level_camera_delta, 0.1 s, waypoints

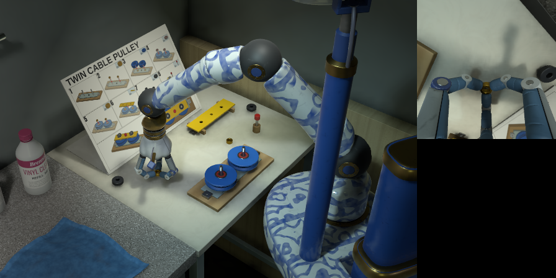R -143 1108 1210, 0 100 0, -84 0 53, 15, tips 0 -16 130, 13 8 130, -14 8 130. Base. Camera 1130, 0 63 78, 100 0 0

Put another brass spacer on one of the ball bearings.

R556466491500501500485t500504498i494497496m506497497 B500500500
